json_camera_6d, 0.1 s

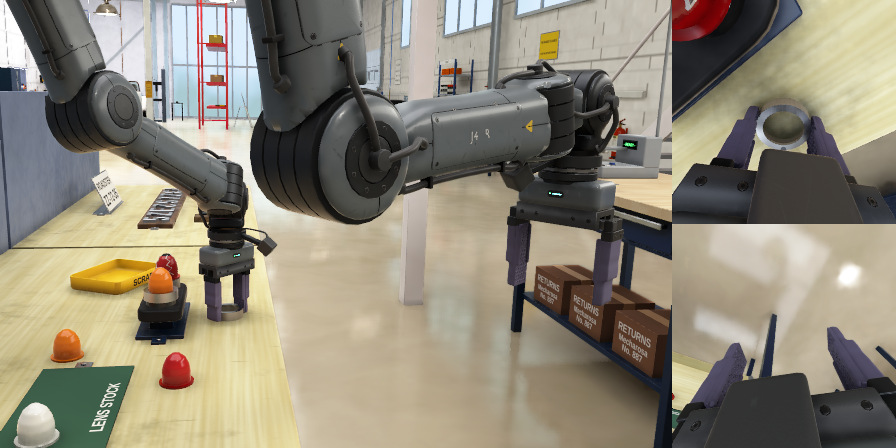R 259 69 765, -2 98 19, 71 15 -69, 94. L -201 160 1214, -2 98 19, 61 -14 78, 56. Base. Camera 407, 2 -98 -19
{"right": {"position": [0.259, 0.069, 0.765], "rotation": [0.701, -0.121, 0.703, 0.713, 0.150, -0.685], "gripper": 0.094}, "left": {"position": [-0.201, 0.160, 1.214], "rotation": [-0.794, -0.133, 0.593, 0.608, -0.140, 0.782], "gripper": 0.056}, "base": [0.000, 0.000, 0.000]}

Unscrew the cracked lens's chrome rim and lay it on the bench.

{"right": {"position": [0.259, 0.069, 0.765], "rotation": [0.701, -0.121, 0.703, 0.713, 0.150, -0.685], "gripper": 0.094}, "left": {"position": [-0.202, 0.159, 1.215], "rotation": [-0.794, -0.133, 0.593, 0.607, -0.141, 0.782], "gripper": 0.070}, "base": [0.000, 0.000, 0.000]}
